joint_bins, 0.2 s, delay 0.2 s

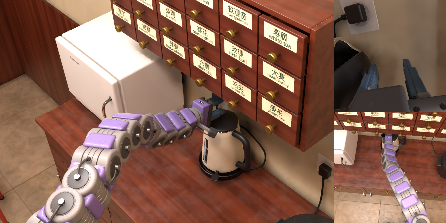R joints 27 25 -11 15 45 -13 -115, 848 -311 275, 80 -56 -22, 18 -13 98, 45. Torso joints 235. Base. Camera -552 -560 1498, 72 23 -66, 22 -97 -9

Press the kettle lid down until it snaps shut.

128 126 128 129 127 129 129 124 128 128 128 128
